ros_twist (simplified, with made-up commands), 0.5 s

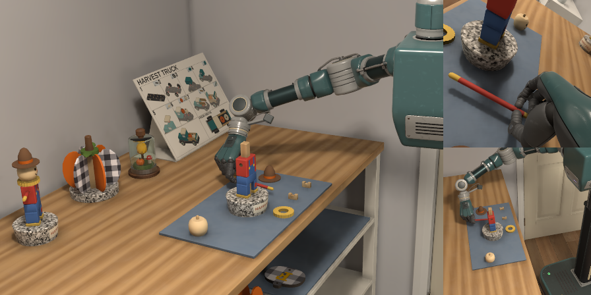R 597 -196 24, -17 3 -98, 25 97 -1, 0, tips 18 37 106, 19 54 108, 6 44 62, -10 42 56, -22 41 51. Base. Camera -116 1485 816, 39 -85 -35, -92 -40 -5

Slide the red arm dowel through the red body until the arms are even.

twist: {linear: {x: -0.042, y: -0.021, z: 0.063}, angular: {x: 0.00, y: -0.01, z: -0.69}}
gripper: {position: 0.000}
thumb: {thumb_x: 0.000, thumb_y: -0.004, thumb_z: 0.002}
index: {index_x: 0.000, index_y: 0.002, index_z: 0.002}
middle: {middle_x: 0.000, middle_y: 0.002, middle_z: 0.000}
ring: {ring_x: 0.000, ring_y: 0.000, ring_z: 0.000}
little: {little_x: 0.000, little_y: 0.000, little_z: 0.000}
cmd_vel: {linear: {x: 0.000, y: 0.000}, angular: {z: 0.000}}
